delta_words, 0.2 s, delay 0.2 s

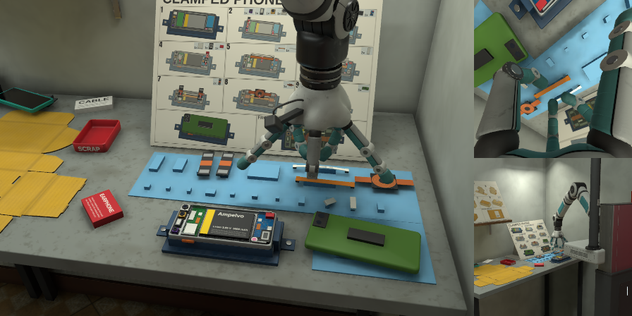R 111 426 590, 0 100 0, 21 0 98, 31, tips 0 -26 133, 113 -36 129, 13 18 133, -13 17 133, -113 -36 129. Base. Camera 485, -2 57 82, 100 4 0

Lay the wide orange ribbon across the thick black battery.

R right 24 down 12 away 14 cw 1 close 12t500507500i500500500m497496499r503496499l500500500
